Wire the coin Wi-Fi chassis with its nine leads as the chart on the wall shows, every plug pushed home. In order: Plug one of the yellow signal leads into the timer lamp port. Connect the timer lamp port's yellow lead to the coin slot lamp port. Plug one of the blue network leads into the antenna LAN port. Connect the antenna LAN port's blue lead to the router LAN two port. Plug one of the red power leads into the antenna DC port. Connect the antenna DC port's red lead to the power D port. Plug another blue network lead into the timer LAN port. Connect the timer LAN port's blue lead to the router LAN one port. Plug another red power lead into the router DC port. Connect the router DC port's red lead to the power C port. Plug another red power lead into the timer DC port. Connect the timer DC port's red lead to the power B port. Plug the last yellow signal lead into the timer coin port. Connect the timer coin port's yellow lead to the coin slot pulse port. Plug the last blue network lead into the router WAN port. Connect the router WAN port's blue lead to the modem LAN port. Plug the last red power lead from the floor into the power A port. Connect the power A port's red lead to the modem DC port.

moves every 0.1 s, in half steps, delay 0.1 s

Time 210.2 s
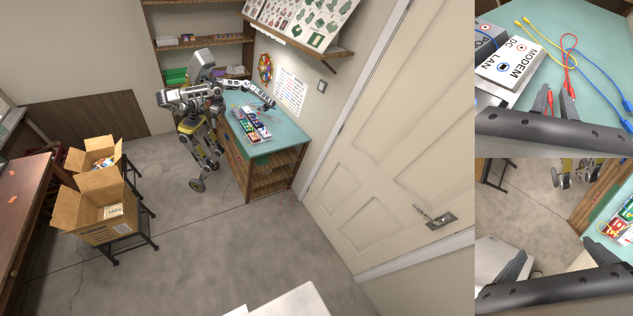C548 R475675484500600500538500592110e405632475 L559760657456564563582500558023e522694646

hold
hold
hold
L509506497500496500500
L518512496500490500500
L519514493500488500500
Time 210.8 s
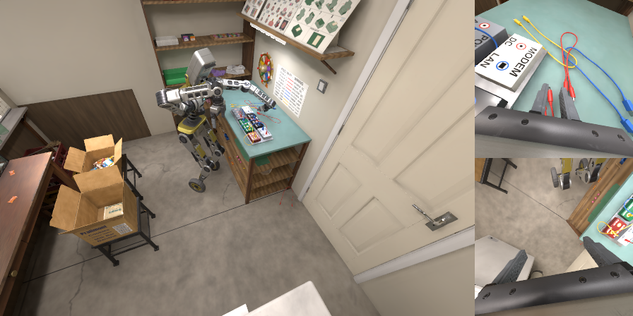C548 R475675484500600500538500592110e405632475 L560760657456565562581499559023e522695644

L512510493500492500500
L507506495500496500500e490542433
L502502499e491532454
Le496514482
hold
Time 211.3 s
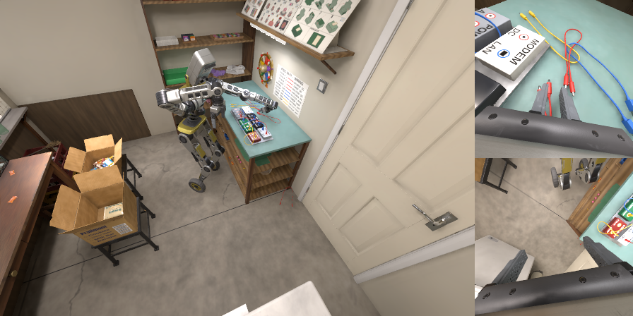C548 R475676484500600500538500592110e405632475 L563763656451565559577500564023e521706627

hold
L500498500e504492511
L496488508500498500500e516460548
L488478513500496500500
L482476515500494500500
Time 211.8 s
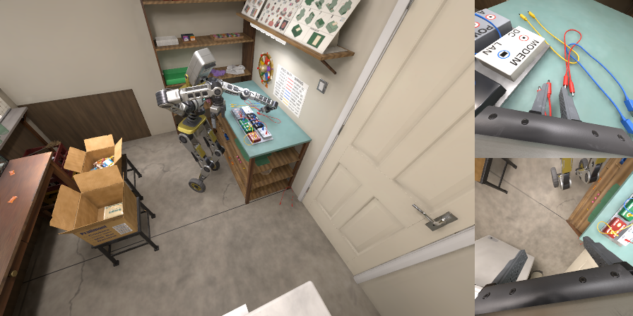C548 R476676484500600500538500592110e405632475 L563761656451564559577500564023e522702631

L488486509
L495504504
L500514500500498500500
L500514500
L500512500
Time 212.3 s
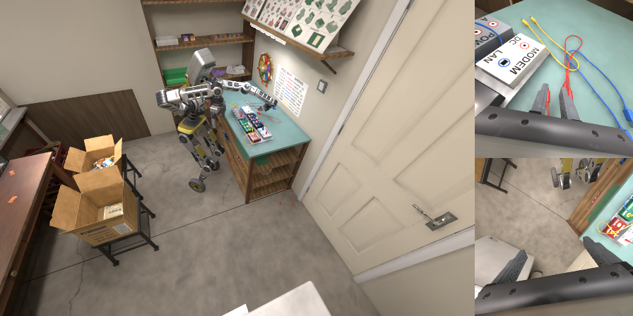C548 R475675484500600500538500592110e405632475 L560760659449564557574500567023e523697640

L500512500
L505510496
L510504492
L509500490
L504500494e491534459
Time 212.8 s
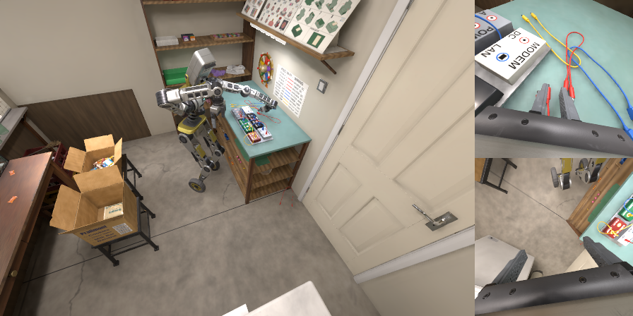C548 R475675484500600500538500592110e405632475 L561762658449564557574500567023e522703632

Le493524470
hold
hold
L500504506499500498500e506470540
L491504510497500497500
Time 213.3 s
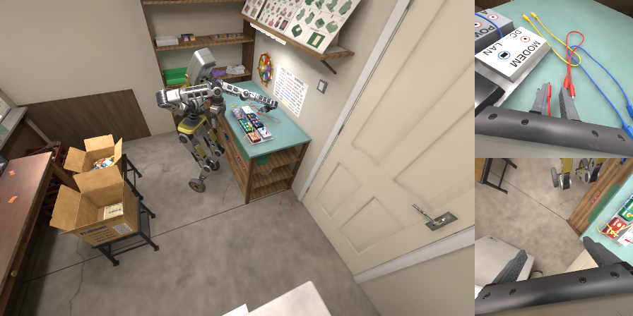C548 R475675484500600500538500592110e405632475 L562762657449564557574500567023e521706628

L479504512494500496500
L478504508492500496500
L479504508494500496500
L487508505495500498500
L494512502
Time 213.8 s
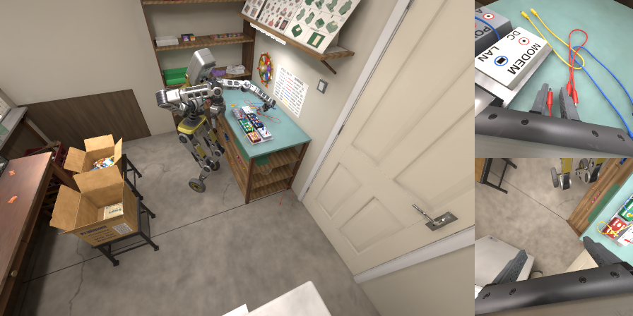C548 R475676484500600500538500592110e405632475 L557764660452569554575500566023e522693647

L500516500
L500516500
L500514500
L502512499
L505508496
